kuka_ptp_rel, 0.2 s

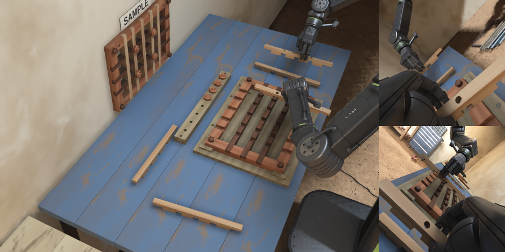R joints 49 72 -82 99 132 -47 -98, 393 -254 107, 5 23 -97, -1 97 23, 13, tips 13 26 104, 20 51 105, 5 51 105, -8 36 47, -18 35 43. L joints 31 45 -68 119 68 -43 -34, 336 15 107, 6 -22 -97, 0 98 -22, 13, tips 12 -26 105, 20 -51 105, 5 -52 105, -8 -35 48, -18 -35 42. Torso joints 841. Base. Camera 191 1202 1102, 31 -64 -71, -89 -45 1

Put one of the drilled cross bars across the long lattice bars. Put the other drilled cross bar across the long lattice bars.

R: PTP_REL {A1 -0.19, A2 0.31, A3 0.07, A4 0.11, A5 0.30, A6 -0.01, A7 -0.44}
R: GRIP(0.6)
L: PTP_REL {A1 -0.06, A2 -0.17, A3 -0.05, A4 0.26, A5 -0.66, A6 -0.17, A7 0.58}
L: GRIP(0.1)
L: SET_thumb({thumb_x 1.6, thumb_y -0.6, thumb_z -0.3})
SET_base({forward 26.8, left 47.6, turn_left 0.00})
